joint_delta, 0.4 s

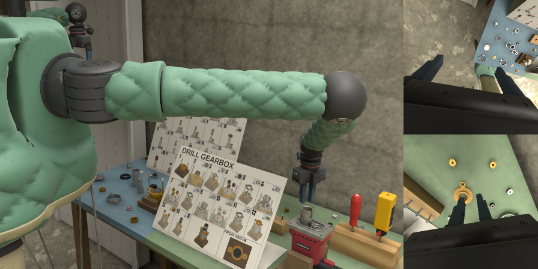R joints 94 61 -124 91 91 -59 -28, 761 -519 84, 0 0 -100, 85 -53 0, 25. L joints 99 78 -84 117 -82 102 -141, 625 475 480, 0 0 -100, -3 -100 0, 110. Torso joints 746. Base. Camera -545 -954 762, 78 53 -32, 57 -82 1

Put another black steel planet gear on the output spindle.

R464511505412535524397500 B500500500
